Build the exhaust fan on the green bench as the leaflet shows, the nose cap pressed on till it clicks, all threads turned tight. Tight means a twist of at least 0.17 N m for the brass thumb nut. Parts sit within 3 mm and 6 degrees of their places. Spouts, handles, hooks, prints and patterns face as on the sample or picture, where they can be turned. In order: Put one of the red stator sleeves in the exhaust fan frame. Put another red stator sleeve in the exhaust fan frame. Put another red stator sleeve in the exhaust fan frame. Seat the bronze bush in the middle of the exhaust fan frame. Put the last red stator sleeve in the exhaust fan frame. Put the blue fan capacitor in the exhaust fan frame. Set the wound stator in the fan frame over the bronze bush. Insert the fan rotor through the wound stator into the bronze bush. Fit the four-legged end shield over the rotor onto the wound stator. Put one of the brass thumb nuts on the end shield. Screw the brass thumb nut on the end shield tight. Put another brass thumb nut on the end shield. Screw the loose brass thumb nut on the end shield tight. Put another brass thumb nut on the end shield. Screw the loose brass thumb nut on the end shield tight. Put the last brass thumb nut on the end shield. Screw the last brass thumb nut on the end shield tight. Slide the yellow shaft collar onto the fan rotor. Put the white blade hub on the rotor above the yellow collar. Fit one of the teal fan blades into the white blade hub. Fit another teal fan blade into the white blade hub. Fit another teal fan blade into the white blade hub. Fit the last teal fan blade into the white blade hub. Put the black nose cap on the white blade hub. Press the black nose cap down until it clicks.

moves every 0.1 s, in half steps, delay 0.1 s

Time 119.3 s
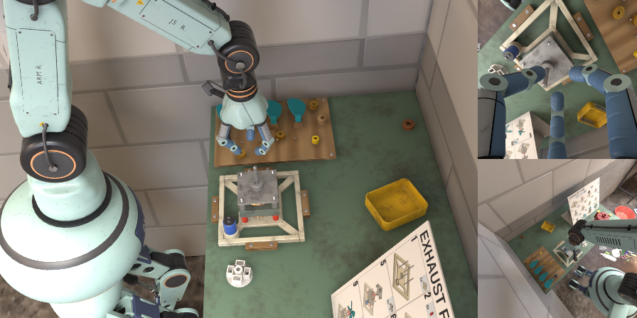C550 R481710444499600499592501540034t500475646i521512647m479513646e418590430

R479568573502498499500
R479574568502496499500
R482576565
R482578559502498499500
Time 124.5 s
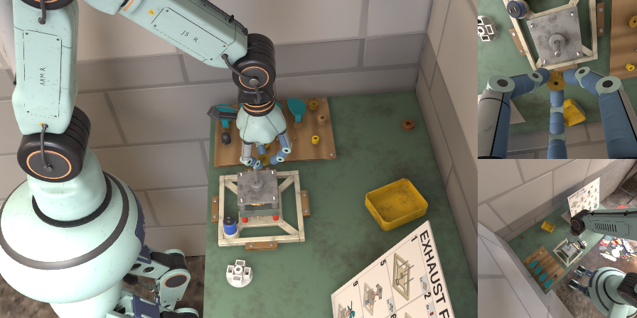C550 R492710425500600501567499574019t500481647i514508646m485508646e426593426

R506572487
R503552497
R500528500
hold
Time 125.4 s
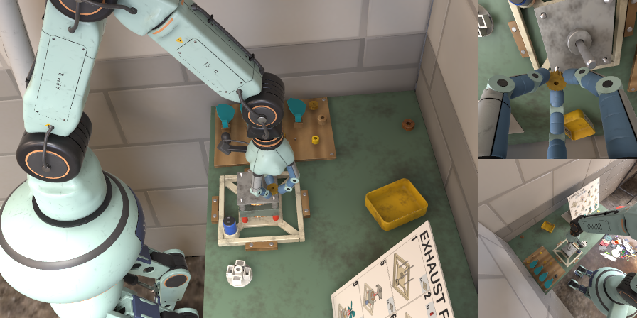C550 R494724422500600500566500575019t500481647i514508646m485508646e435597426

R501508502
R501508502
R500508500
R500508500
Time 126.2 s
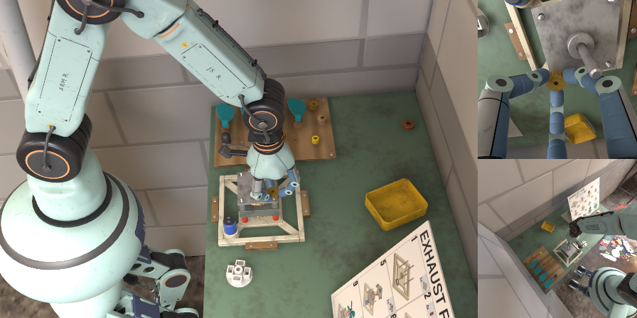C550 R494728422500600500566500575019t500481646i515507646m486508646e438598426

R500508500
R500508500501506502500
R498504501501534502500
R498500501500566500500
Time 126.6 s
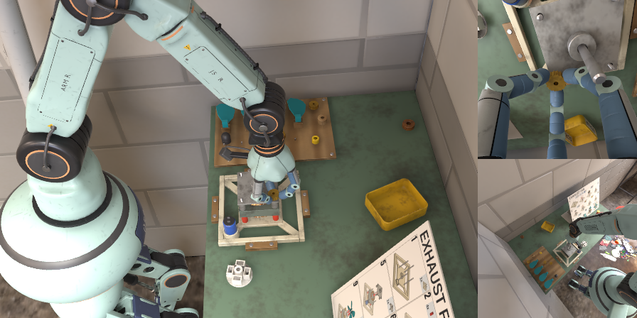C550 R494730422500600500570500572019t500481646i515507646m485508646e439599426

R498500501500580500500
R498500501500584500500
R496500501500584500500
R497500503502584499500t500511495i489492493m511491493
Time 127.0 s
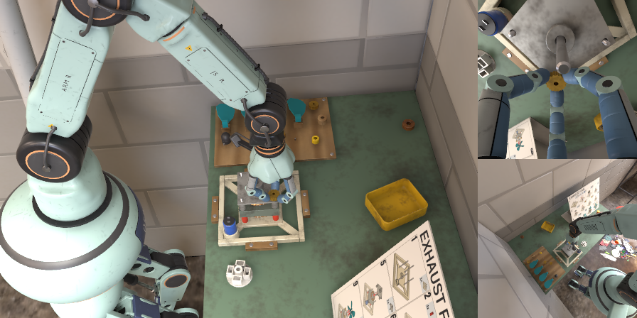C550 R494730422500600500598500521019t500481646i514507646m485508646e439599426

R497500503502584499500
R497500503500578500500
R497500503500550500500
hold
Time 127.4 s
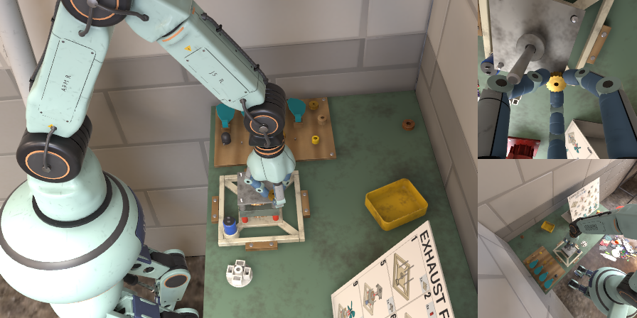C550 R494730422500600500594500465019t500482646i514509646m484508646e439599426

hold
hold
R497496503t500505498i495495497m506495497
R496492501t500499500i499500500m501500500
R496496501t500498500i502501500m498501500
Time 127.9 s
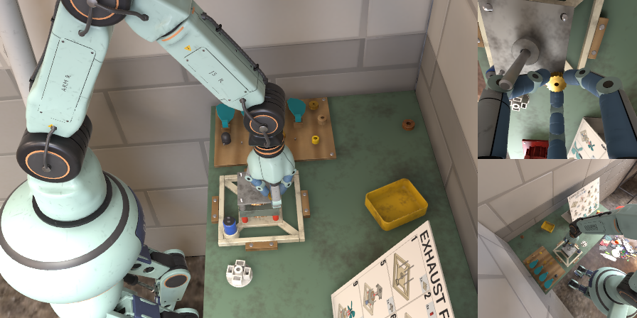C550 R494730422500600500592500462020t500482646i514509646m484509646e439599426

R499502503500494500500t500496500i503501500m497502500
R498504501500462500500t500490500i510504499m491504499
R500502500500430500500i512505499m490505499
R500500500498414501500t500493501i508504500m493504500
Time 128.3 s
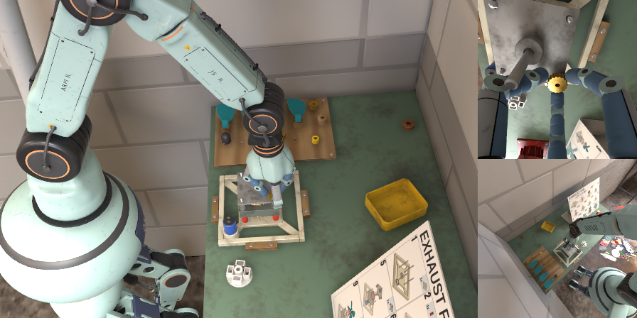C550 R493730422500600500598500480032t500475646i520512646m479512646e439599426

R500500500498416501500
R500500500500448500500m500500501
Rm501500500
Rm501500500
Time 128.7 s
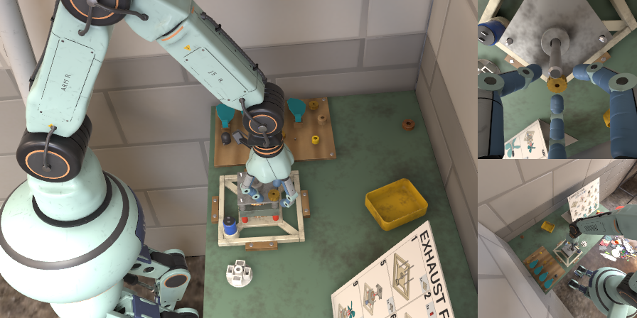C550 R493730422500600500596500528044t500470647i526515646m474515647e439599426

hold
R502500499
R513500490
R523500487
R523500499
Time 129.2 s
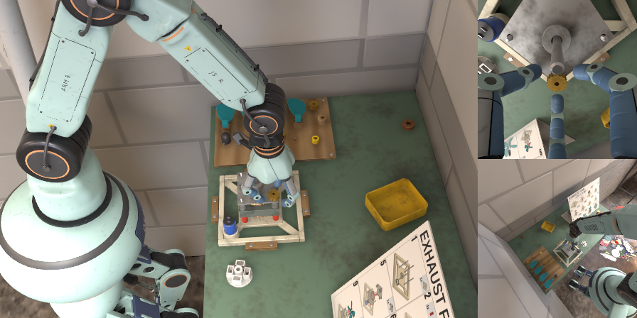C550 R495730421500600500596500528043t500470647i526515646m474515647e440600425

R519500521
R511500541
R514500553t500504499
R530500538t500507498
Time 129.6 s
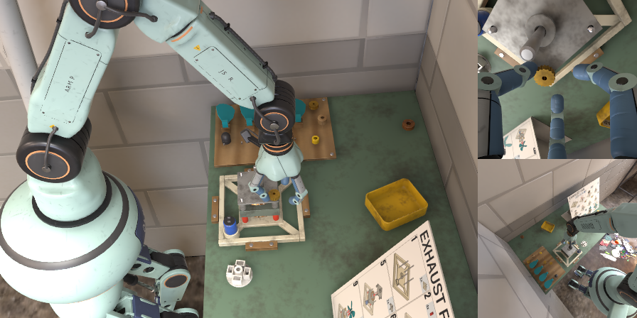C550 R498730426500600500596500528048t500464648i526515646m474515647e442601428

R540500515t500508498
R525500488t500503499
R500500468t500500501
R488500453t500499500
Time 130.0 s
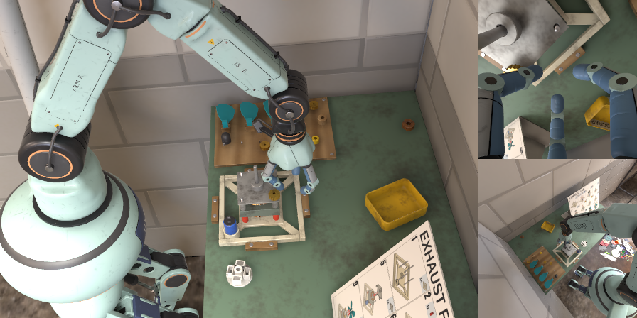C550 R504730428500600500596500528042t500473646i526515646m474515647e445603427

R483500446t500495501
R470502460t500489503
R462502485t500487504
R475502514t500489503
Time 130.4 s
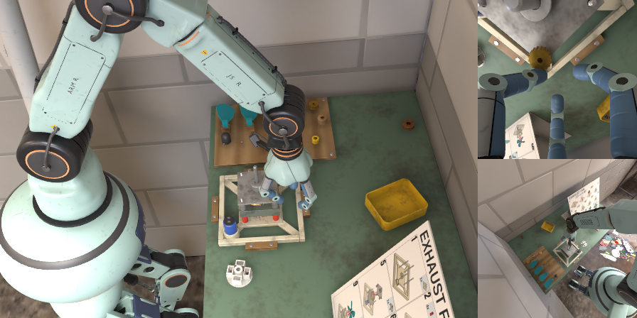C550 R500730419500600500596500528042t500472646i526515646m474515647e442601424

R496500534t500498500
R507500547t500503499
R511500551
R525500537t500510498
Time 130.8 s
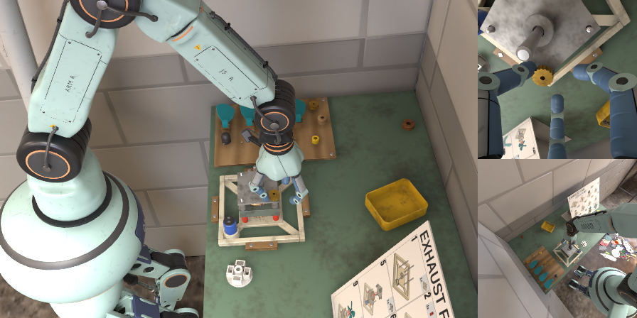C550 R499730426500600500596500528049t500463648i526515646m474515647e442601428

R538500515t500510498
R525500486t500503500
R504500466t500499500
R490500452
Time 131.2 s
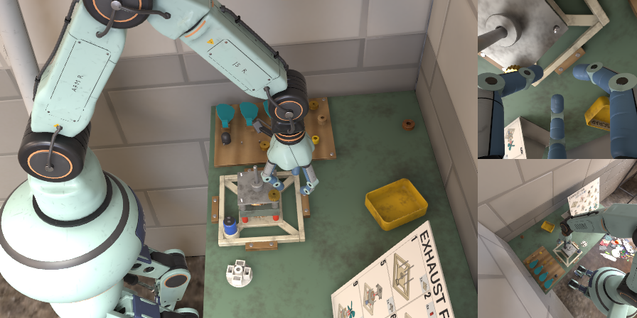C550 R504730427500600500596500528042t500473646i526515646m474515647e445603427

R483500446t500495501
R470502462t500490503
R463502487t500488504
R475500514t500490503
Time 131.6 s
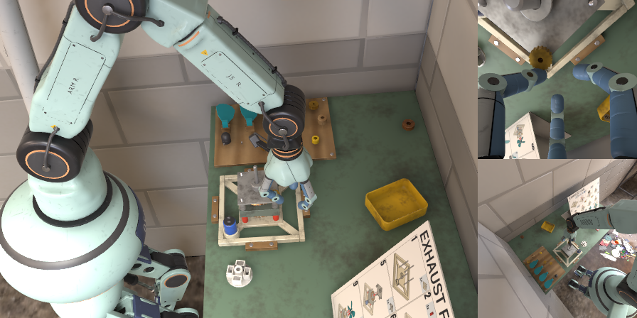C550 R500730419500600500596500528042t500472646i526515646m474515647e442601424

R496500534t500498501
R505500547t500502499
R511500551t500506499
R527500537t500509498
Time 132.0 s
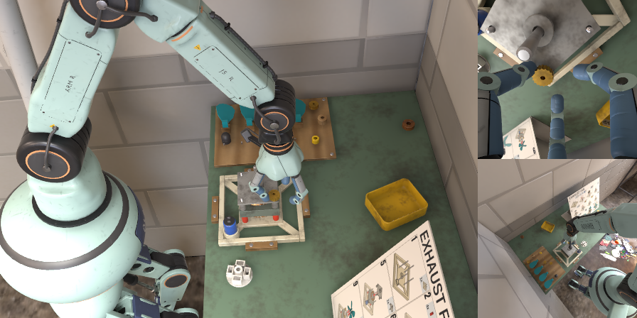C550 R498730426500600500596500528048t500463648i526515646m474515647e442601428

R539500513t500509498
R525500486t500502499
R502500467
R489500455
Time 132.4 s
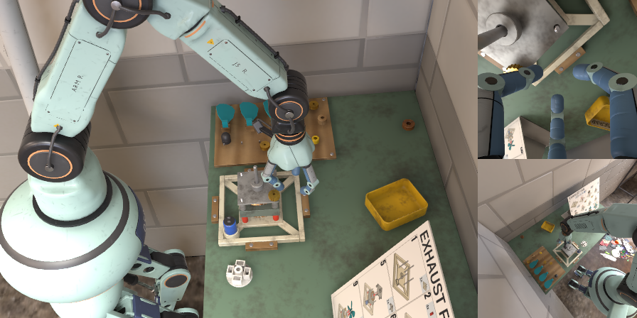C550 R504730427500600500596500528042t500473646i526515646m474515647e445602427

R483500446t500495502
R470502460t500490504
R463502487t500488504
R475500514t500490503
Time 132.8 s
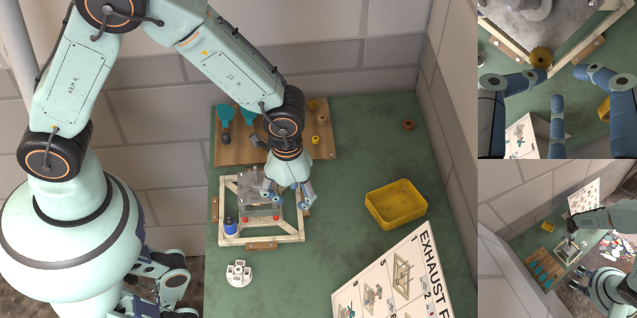C550 R500730419500600500596500528042t500472646i526515646m474515647e442601424

R496500534t500498500
R507500547t500502499
R511500551t500505498
R527500537t500509498
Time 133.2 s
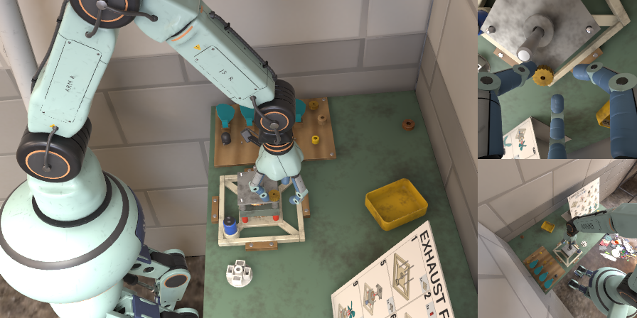C550 R498730426500600500596500528048t500463648i526515646m474515647e442601428

R539500513t500509498
R525502486t500503500
R502500467t500500501
R488500453
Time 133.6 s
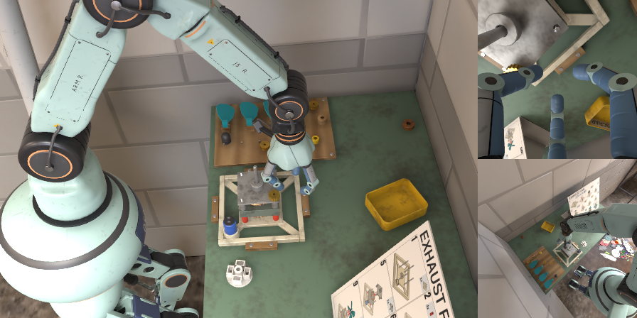C550 R504730427500600500596500528042t500473646i526515646m474515647e445603427

R483500446t500495501
R470502460t500489502
R463502487t500487503
R475500514t500490502
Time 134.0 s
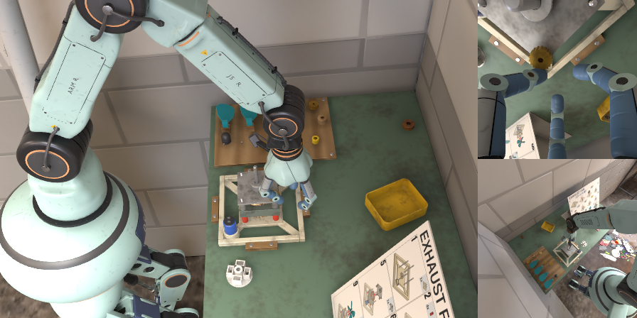C550 R500730419500600500596500528042t500472646i526515646m474515647e442601424

R496500534t500499501
R507500547t500503500
R511500551t500505499
R527500537t500509498
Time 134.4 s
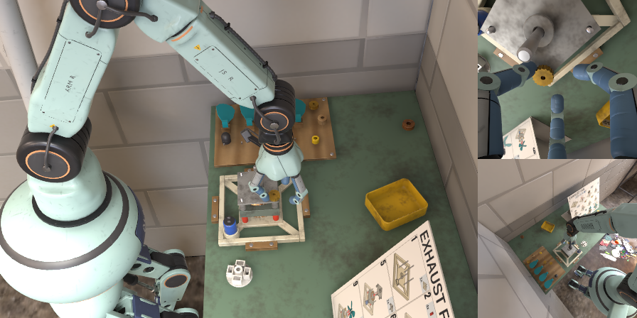C550 R498730426500600500596500528048t500463648i526515646m474515647e442601428

R540500515t500509498
R525500488t500502499
R502500467t500499500
R490500452
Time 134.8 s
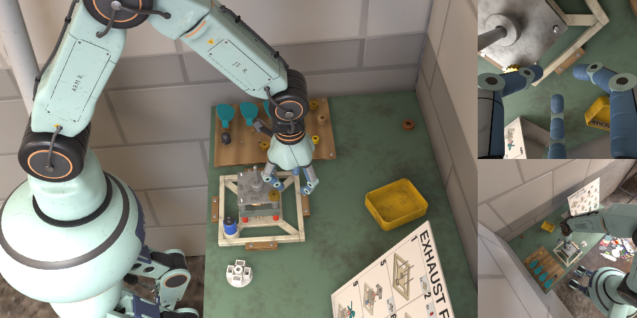C550 R504730427500600500596500528042t500473646i526515646m474515647e445602427

R483500446
R470502460t500491503
R463502487t500488504
R475500514t500490503
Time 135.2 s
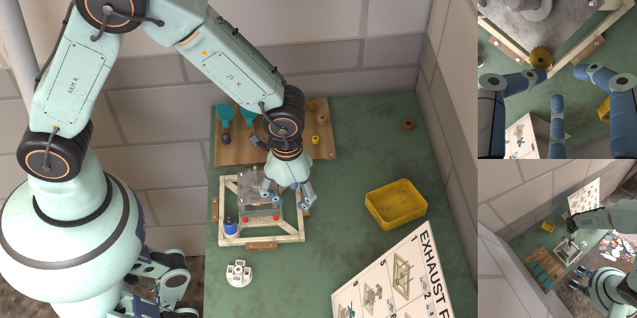C550 R500730419500600500596500528042t500473646i526515646m474515647e442601424

R496500534t500498500
R507500547t500502499
R504500550t500506499
R487500527t500509498
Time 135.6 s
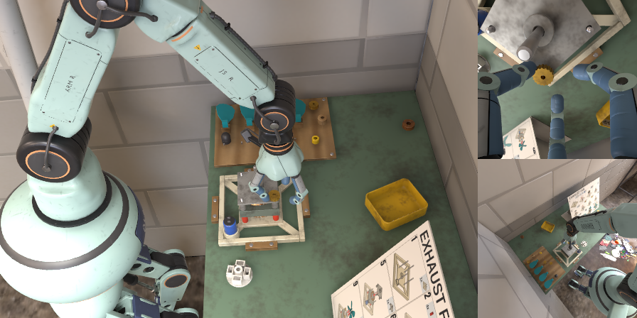C550 R498730426500600500596500528048t500463648i526515646m474515647e442601428

R469500491t500508498
R471500469t500502499
R487500462t500499500
R498500477
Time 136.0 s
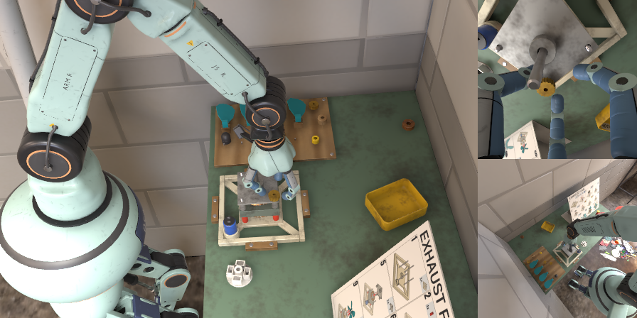C550 R493730424500600500596500528042t500472646i526515646m474515647e439599426

hold
R500500500
hold
R501500497
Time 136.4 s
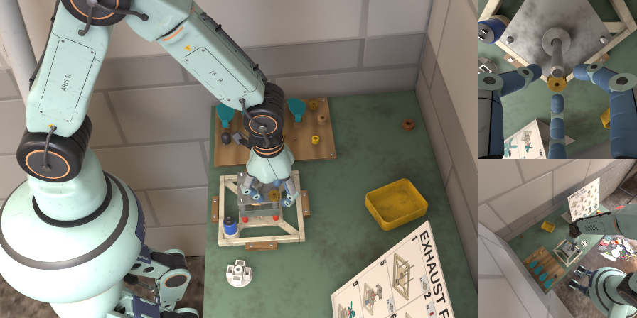C550 R493730422500600500596500528043t500471646i526515646m474515647e439599426

R513500490
R522500485
R523500499
R521500520
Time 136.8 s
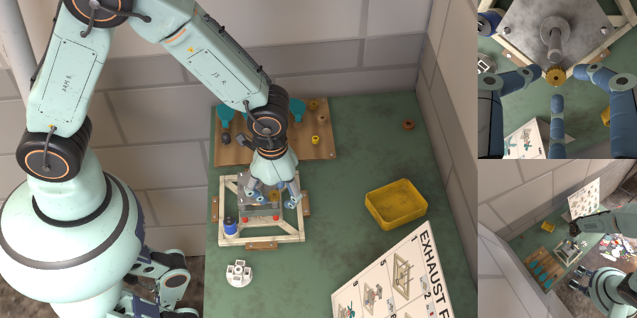C550 R497730420500600500596500528043t500471646i526515646m474515647e441600425

R513500540
R511500551t500504500
R528500539t500508499
R540500515t500509498
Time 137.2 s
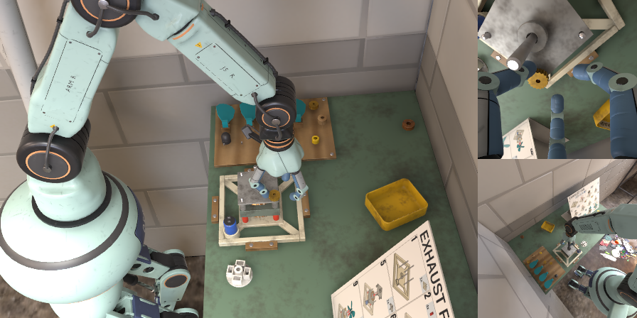C550 R499730428500600500596500528046t500466647i526515646m474515647e443602428

R525502486t500505499
R502500467t500501500
R488500453t500498500
R483500446
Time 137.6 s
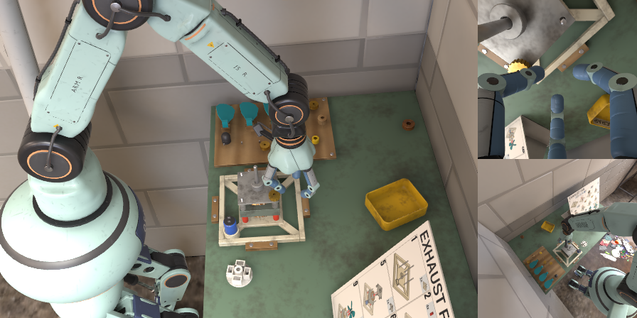C550 R504730425500600500596500528039t500478645i526515646m474515647e445602426

R470502462t500490503
R463500487t500489503
R478500515t500496501
R496500534t500501500
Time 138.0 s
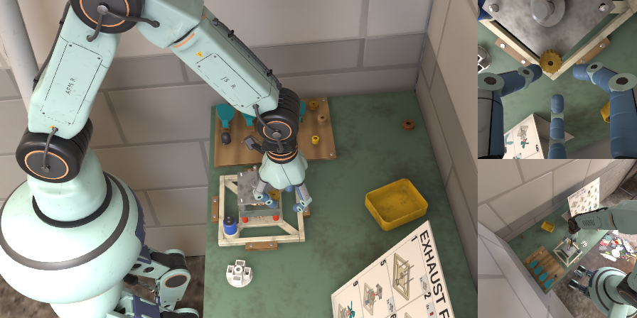C550 R498730419500600500596500528045t500469647i526515646m474515647e442600425

R507500547
R511500551
R528500539t500508498
R540500515t500509498
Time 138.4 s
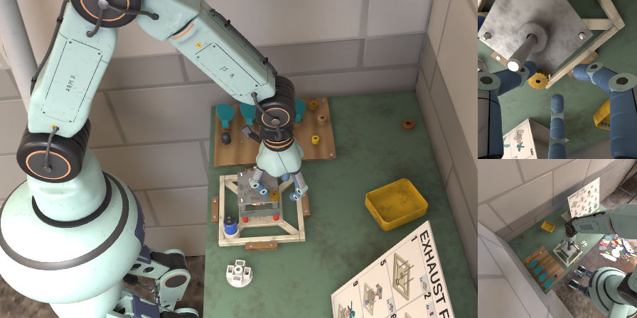C550 R499730428500600500596500528046t500467648i526515646m474515647e443601428

R527502487t500504499
R502500467t500499500
R488500453
R483500446t500494502
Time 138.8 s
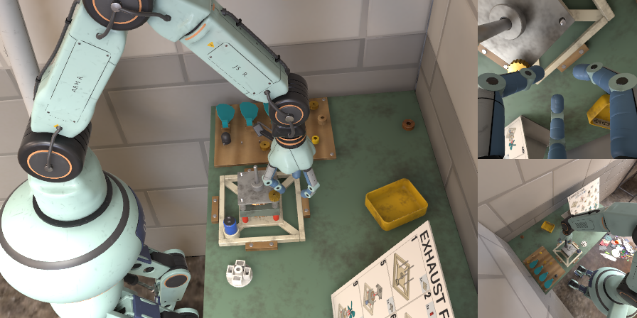C550 R504730425500600500596500528039t500477644i526515646m474515647e445602426

R471502460t500490503
R462500485t500488504
R475498514t500495501
R496500534t500501500
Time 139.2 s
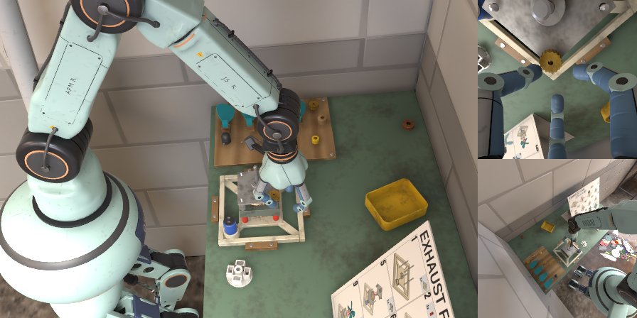C550 R498730419500600500596500528045t500468647i526515646m474515647e442600425

R507502547
R512500553
R530500538t500508498
R540500515t500509498
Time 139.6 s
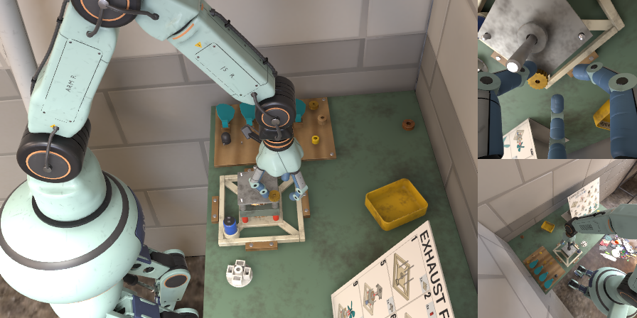C550 R500730429500600500596500528046t500467647i526515646m474515647e443602428

R525502486t500503499
R501500465t500499500
R490500452
R483500446
